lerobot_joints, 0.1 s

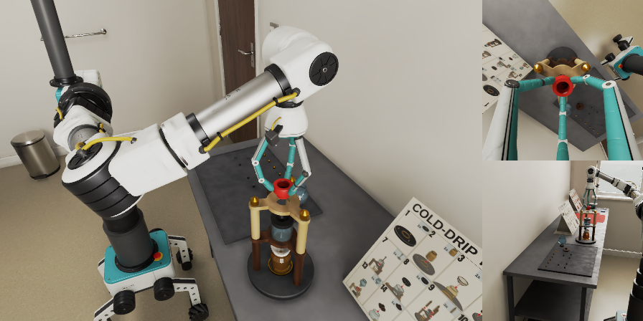R joints 134 78 -107 80 -86 112 76, 466 -539 1078, 0 0 -100, -26 96 0, 37, tips 0 -24 198, 20 13 199, -23 14 199. Torso joints 289. Base. Camera 230 -982 1497, 25 78 -57, 94 -34 -5
{"j1.pos": 134.3, "j2.pos": 78.1, "j3.pos": -107.4, "j4.pos": 79.6, "j5.pos": -86.4, "j6.pos": 112.2, "j7.pos": 75.6, "grip.pos": 21, "thumb_x.pos": 0.0, "thumb_y.pos": -23.7, "thumb_z.pos": 198.2, "index_x.pos": 20.5, "index_y.pos": 12.7, "index_z.pos": 198.9, "middle_x.pos": -23.2, "middle_y.pos": 13.9, "middle_z.pos": 199.0, "t1.pos": 288.7, "forward.pos": 0.0, "left.pos": 0.0, "turn_left.pos": 0.0}

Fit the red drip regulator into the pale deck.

{"j1.pos": 133.8, "j2.pos": 78.5, "j3.pos": -107.5, "j4.pos": 80.3, "j5.pos": -86.5, "j6.pos": 111.5, "j7.pos": 75.8, "grip.pos": 13, "thumb_x.pos": 0.0, "thumb_y.pos": -4.9, "thumb_z.pos": 192.4, "index_x.pos": -5.4, "index_y.pos": -0.6, "index_z.pos": 188.9, "middle_x.pos": 3.8, "middle_y.pos": -1.2, "middle_z.pos": 189.0, "t1.pos": 288.8, "forward.pos": 0.1, "left.pos": 0.1, "turn_left.pos": 0.0}
